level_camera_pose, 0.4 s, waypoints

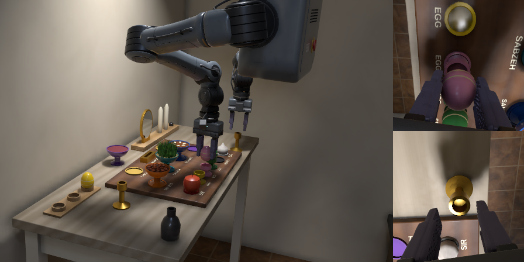R 212 528 1799, 0 100 0, 98 0 -18, 47. L 71 537 1469, 0 100 0, -90 0 43, 41. Base. Camera 634, 2 30 95, 100 -7 0
R553632700500600500598500482047 L518634617500600500410500543041 B500500500

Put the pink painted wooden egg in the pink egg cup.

L518635617500600500410500543036
